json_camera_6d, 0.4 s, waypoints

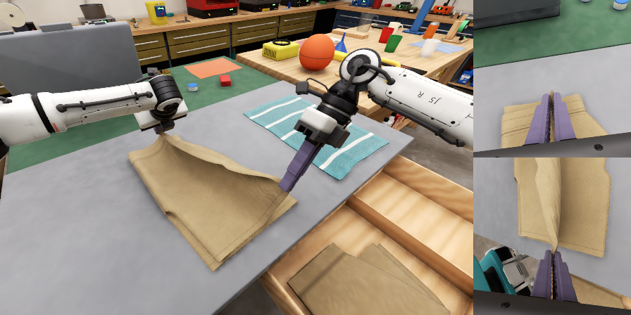R 113 60 453, -43 84 34, 68 5 73, 4. L -256 -94 672, -39 17 90, 81 -40 43, 7. Base. Head 6 43. Camera 1323, 0 -73 -68
{"right": {"position": [0.113, 0.060, 0.453], "rotation": [-0.593, -0.545, 0.593, 0.682, 0.052, 0.730], "gripper": 0.004}, "left": {"position": [-0.256, -0.094, 0.672], "rotation": [-0.436, -0.900, -0.018, 0.810, -0.401, 0.427], "gripper": 0.007}, "base": [0.000, 0.000, 0.000], "head": [0.098, 0.750]}

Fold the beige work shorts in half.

{"right": {"position": [0.132, 0.098, 0.506], "rotation": [-0.591, -0.547, 0.592, 0.615, 0.169, 0.770], "gripper": 0.000}, "left": {"position": [-0.246, -0.075, 0.704], "rotation": [-0.471, -0.882, -0.010, 0.786, -0.425, 0.448], "gripper": 0.005}, "base": [0.000, 0.000, 0.000], "head": [0.100, 0.750]}
